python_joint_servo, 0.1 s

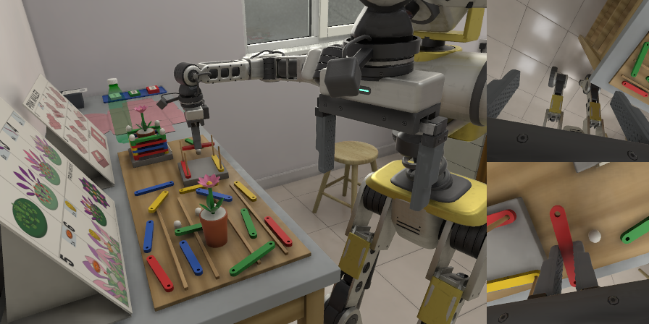R joints 118 106 -113 103 -96 96 23, 283 -542 948, 0 0 -100, -41 -91 0, 14. L joints 129 31 -109 88 -57 94 -127, 447 139 1152, 0 0 -100, 0 -100 0, 110. Torso joints 411. Base. Camera 770 340 1355, -54 -72 -43, -78 62 -7
right.servo_j([2.066, 1.852, -1.967, 1.801, -1.683, 1.679, 0.397])
right.gripper.move(0.014)
left.servo_j([2.257, 0.533, -1.900, 1.529, -0.995, 1.648, -2.221])
left.gripper.move(0.110)
torso.move(0.411)
base.move(0.000, 0.000, 0.000)

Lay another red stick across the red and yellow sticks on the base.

right.servo_j([2.167, 1.783, -1.913, 1.840, -1.621, 1.837, 0.479])
right.gripper.move(0.011)
left.servo_j([2.255, 0.534, -1.900, 1.530, -0.997, 1.646, -2.222])
torso.move(0.412)
